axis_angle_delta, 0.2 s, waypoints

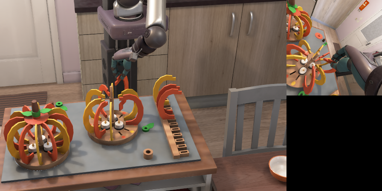R 497 -190 227, -12 -5 -99, -75 -65 12, 2, tips 15 42 124, 22 59 125, 4 58 128, -10 40 66, -22 39 59. Base. Camera 1829 -634 1076, -77 31 -56, 37 93 1

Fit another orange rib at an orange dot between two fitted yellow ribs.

position: 0.0 0.1 -2.6; rotation: -0.13 0.66 -0.74 0.1; gripper: 0.0; thumb: 0.0 0.8 -0.3; index: 0.0 -0.3 -0.2; middle: -0.1 -0.4 -0.2; ring: 0.0 0.0 0.0; little: 0.0 0.0 0.0
